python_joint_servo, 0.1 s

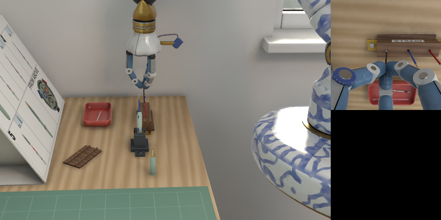R joints 24 50 45 88 -39 58 -70, 582 45 95, 1 0 -100, -21 98 0, 0, tips 0 -8 146, 6 3 146, -7 4 146. Torso joints 532. Camera -218 1006 616, 54 -72 -43, -79 -61 2
arm.servo_j([0.418, 0.865, 0.780, 1.539, -0.682, 1.019, -1.228])
arm.gripper.move(0.000)
arm.move_thumb(0.000, -0.008, 0.146)
arm.move_index(0.006, 0.003, 0.146)
arm.move_middle(-0.007, 0.004, 0.146)
torso.move(0.532)

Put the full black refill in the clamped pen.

arm.servo_j([0.430, 0.833, 0.799, 1.528, -0.656, 1.059, -1.246])
arm.move_thumb(0.000, -0.004, 0.144)
arm.move_index(0.000, 0.000, 0.143)
arm.move_middle(-0.001, 0.000, 0.143)
